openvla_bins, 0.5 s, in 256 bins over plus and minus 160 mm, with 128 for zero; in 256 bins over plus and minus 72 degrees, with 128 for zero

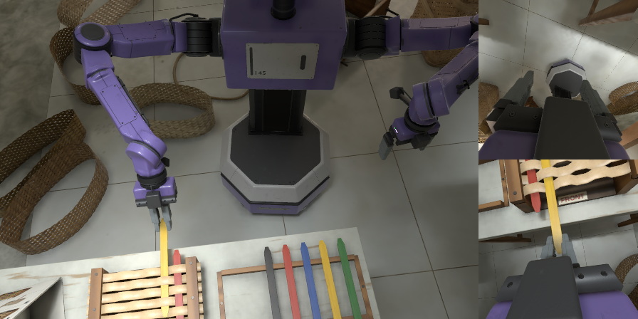R -192 164 1042, 10 89 45, -99 12 -1, 17. L 417 -28 1059, 5 48 88, -97 24 -7, 94. Base. Camera 1835, -5 -48 -88

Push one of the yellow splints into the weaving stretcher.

133 171 105 128 128 128 0 128 128 128 128 128 128 255 128 128 128
